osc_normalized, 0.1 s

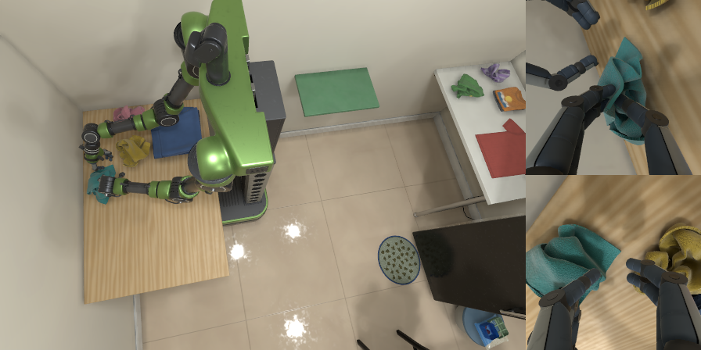R 662 -94 92, 0 0 -100, -58 -82 0, 36, tips 0 -27 146, 12 26 147, -12 26 147. L 669 -4 79, 56 -56 -61, -43 43 -79, 0, tips 0 7 146, 12 -5 147, -12 -8 148. Base. Camera 57 497 1524, -13 -27 -95, -98 17 9

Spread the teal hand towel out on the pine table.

[0.000, 0.000, 0.000, 0.000, 0.000, 0.000, 0.42, 0.000, 0.000, 0.000, 0.000, 0.000, 0.000, 0.000, 0.000, 0.000, -0.007, 0.031, 0.050, 0.000, 0.000, 0.000, 1.00, 0.000, 0.000, 0.000, 0.000, 0.000, 0.000, 0.000, 0.000, 0.000, 0.000, 0.000, 0.000]
